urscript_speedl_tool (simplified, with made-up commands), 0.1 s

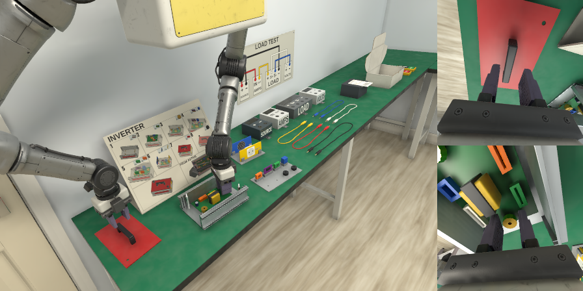R -45 653 787, 0 100 0, -39 0 92, 28. L -375 613 629, 1 100 0, 68 0 73, 34. Base. Camera 694, -5 52 86, 100 10 0

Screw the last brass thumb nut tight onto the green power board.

right: speedl(in_tool([-0.002, -0.004, -0.002, 0.05, -0.06, -0.15]), a=5)
right: rq_move(215)
left: speedl(in_tool([0.000, 0.000, 0.000, 0.00, 0.00, 0.00]), a=5)
left: rq_move(164)
set_base([0.000, 0.000, 0.00])
